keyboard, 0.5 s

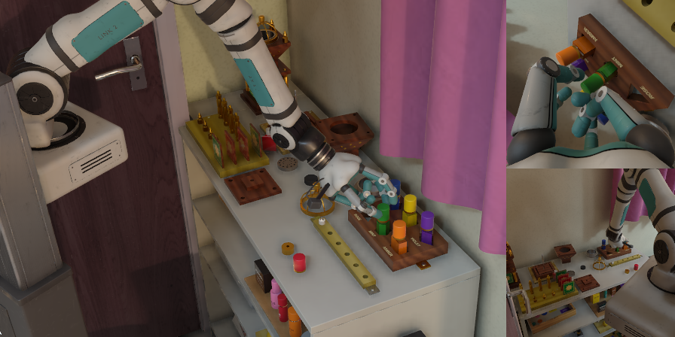R 185 1028 1362, 69 65 -30, 19 24 95, 32, tips 0 -28 142, -22 7 87, -9 -14 111, -14 24 149, -39 -13 146. Base. Camera 1115, -4 55 83, 100 8 0

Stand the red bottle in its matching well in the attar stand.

> x1 thumb 0 3 4 ring 1 -6 -2
